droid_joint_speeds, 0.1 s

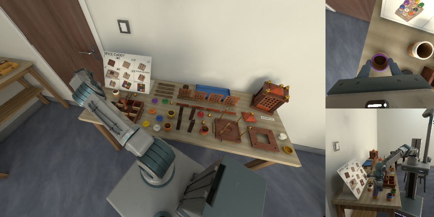R joints 0 72 -29 46 25 57 25, 784 -166 60, 15 -15 -98, -71 -70 0, 51. Torso joints 558. Base. Head -55 52. Camera -32 89 743, 36 -50 -79, -82 -58 0

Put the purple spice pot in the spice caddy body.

[-0.08, -0.25, -0.14, 0.02, -0.09, 0.34, 0.29, 0.63, -0.001, 0.000, 0.000, 0.00, 0.00, 0.00]
